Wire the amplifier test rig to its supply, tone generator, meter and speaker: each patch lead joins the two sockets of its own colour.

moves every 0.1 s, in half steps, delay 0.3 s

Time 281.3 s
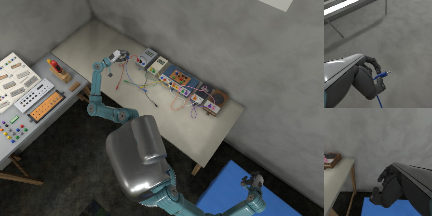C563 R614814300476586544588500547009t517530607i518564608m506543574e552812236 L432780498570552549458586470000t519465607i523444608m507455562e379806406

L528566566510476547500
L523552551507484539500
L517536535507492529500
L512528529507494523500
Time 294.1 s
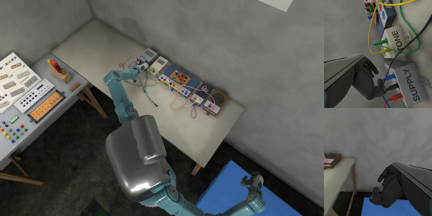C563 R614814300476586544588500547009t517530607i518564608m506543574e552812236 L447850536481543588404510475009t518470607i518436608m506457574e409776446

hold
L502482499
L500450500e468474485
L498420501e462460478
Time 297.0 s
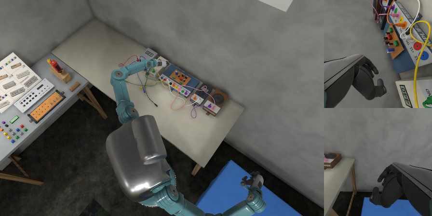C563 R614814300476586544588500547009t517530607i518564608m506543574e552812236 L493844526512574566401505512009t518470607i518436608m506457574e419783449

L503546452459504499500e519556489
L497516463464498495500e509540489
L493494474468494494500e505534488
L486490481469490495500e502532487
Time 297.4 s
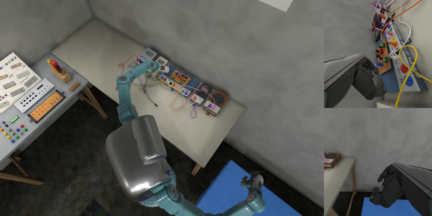C563 R614814300476586544588500547009t517530607i518564608m506543574e552812236 L496857516513589543402507516009t518470607i518436608m506457574e424794448

L471494482469486495500e498532486
L459498483469486495500e494532484
L450502482468484496500e493530482
L445506482466482498500e491530484
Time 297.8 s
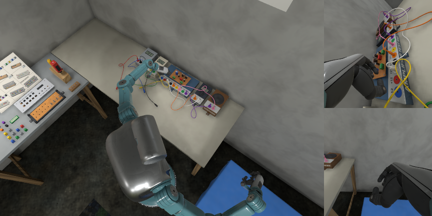C563 R614814300476586544588500547009t517530607i518564608m506543574e552812236 L494858509515596522401514508009t518470607i518436608m506457574e425802446

L438510480466480501500e490528482
L431512478466480501500e489526481
L429512477469480501500e486524481
L428516475469482501500e486522481
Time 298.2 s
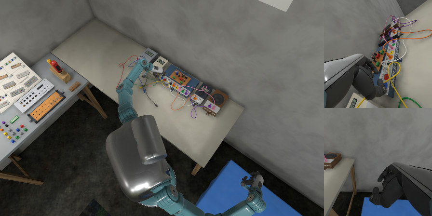C563 R614814300476586544588500547009t517530607i518564608m506543574e552812236 L481859504516599498402516490009t518470607i518436608m506457574e423810441

L429516474470482502500e486522481
L432516471470482502500e486520481
L438514472473484502500e487516482
L442514473476486503500e490512485
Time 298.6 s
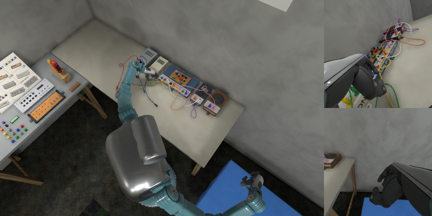C563 R614814300476586544588500547009t517530607i518564608m506543574e552812236 L466862498518596478404511473009t518470607i518436608m506457574e420815437

L449512475479486500500e487512485
L456510477482488500500e488510486
L463508479486490502500e489510488
L473506484489492502500e495506491
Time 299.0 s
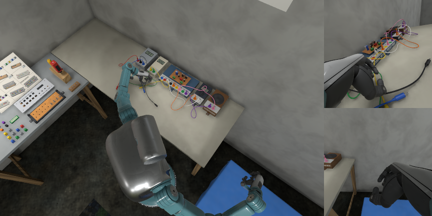C563 R614814300476586544588500547009t517530607i518564608m506543574e552812236 L455864492520591464408505462009t518470607i518436608m506457574e418818434

L480504489491496502500e496502495
L489502494494498500500
hold
hold
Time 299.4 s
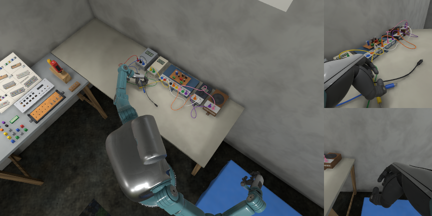C563 R614814300476586544588500547009t517530607i518564608m506543574e552812236 L448866488523587457411501455009t518470607i518436608m506457574e415820431

L502504499
L505522488504500489500
L509544476507500481500
L507554475507500481500
L504552483505500485500
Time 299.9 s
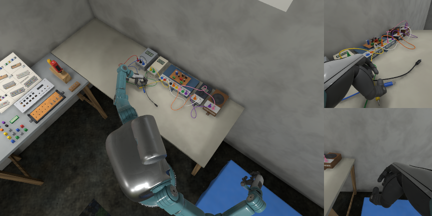C563 R614814300476586544588500547009t517530607i518564608m506543574e552812236 L447866487524587456411501455009t518470607i518436608m506457574e415821430

L503544492
L502534499
L500518500
hold
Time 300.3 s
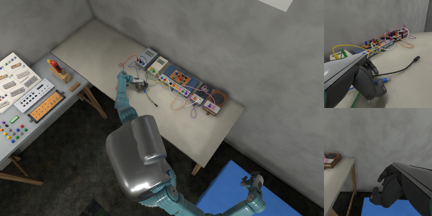C563 R614814300476586544588500547009t517530607i518564608m506543574e552812236 L449876483534585459412514455009t518470607i518436608m506457574e417825427

L500506500500500500500t498500500
hold
hold
Lt498498501i500503500
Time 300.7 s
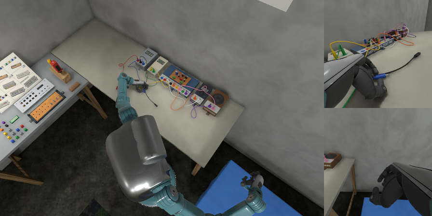C563 R614814299476586544588500547009t517530607i518564608m506543574e552812236 L449880483535585460412515455009t519470606i518436608m506457574e418824428

Lt498496501i500505500
Li500505500
Lt499497500i501505500
Lt498502500i501506500
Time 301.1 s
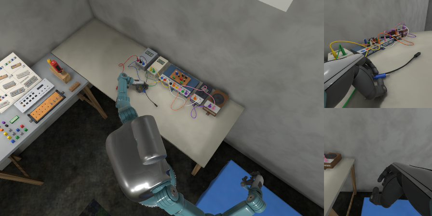C563 R614814299476586544588500547009t517530607i518564608m506543574e552812236 L449880483535585460412515455008t519470606i518436608m506457574e418824428

Li501506499
Li501507499
L500504497i501507498
Li501507498
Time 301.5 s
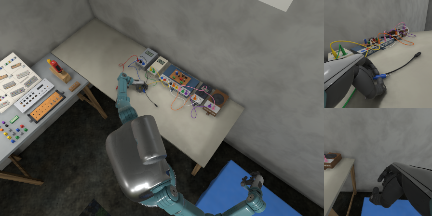C563 R614814299476586544588500547009t517530607i518564608m506543574e552812236 L449880483535585460412515455003t519467606i518441609m506457574e418824428

Lt499498500i501503498m500500499
Lt499496499i501505497m500500497
Lt499495499
Lm500500497
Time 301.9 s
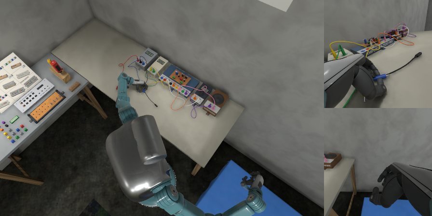C563 R614814300476586544588500547009t517530607i518564608m506543574e552812236 L449880483535585460412515455003t519469606i519446609m506457574e418825428

L500500497m500500497
L502496499
L502492499t499496498i501507496m500500497
L500486500t499497499i501506497m500500497
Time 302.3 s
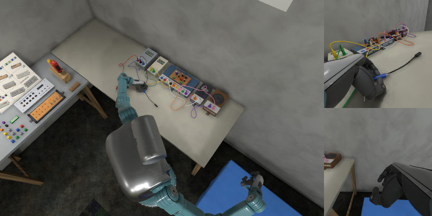C563 R614814300476586544588500547009t517530607i518564608m506543574e552812236 L449880483535585460412515455001t519467606i519445610m506457571e418825428

L500480500t499498499m500499498
L500476500
L500470500m500500501
L500466500
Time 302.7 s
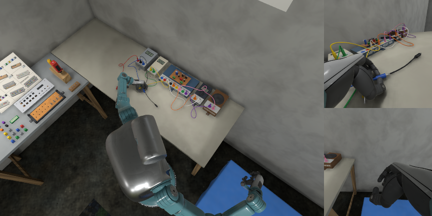C563 R614814300476586544588500547009t517530607i518564608m506543574e552812236 L449878483535584459412515455001t519467607i519445610m506456567e417825427

L500478500
L499492498
hold
L500500500
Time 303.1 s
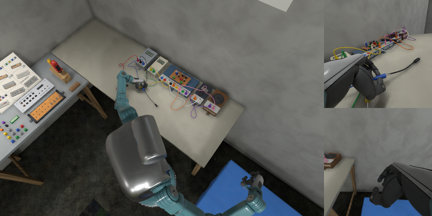C563 R614814300476586544588500547009t517530607i518564608m506543574e552812236 L449871483535585460412515455001t519467607i519445610m506456567e415826425

hold
L500500503m500500501
L498502510t499499499i500502497m500500502
L495504518t499502499i499496497m500500504
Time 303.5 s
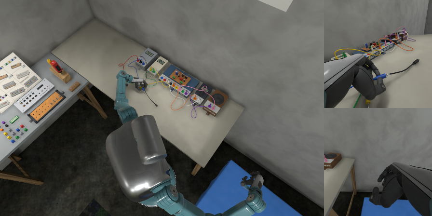C563 R614814300476586544588500547009t517530607i518564608m506543574e552812236 L449871483535584459412515455001t519467607i519445610m506456567e415826425

L493506522t499504500i499492498m500500506
L493506522i498492499m500500502
Li499495500m500500502
L497500505
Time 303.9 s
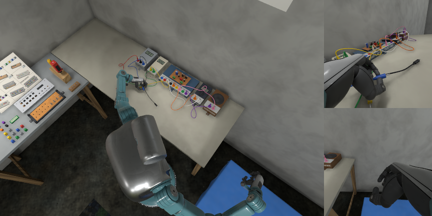C563 R614814300476586544588500547009t517530607i518564608m506543574e552812236 L448872485535584459412515455002t518467606i519443609m506456570e416824428

hold
Lm500500501
hold
hold
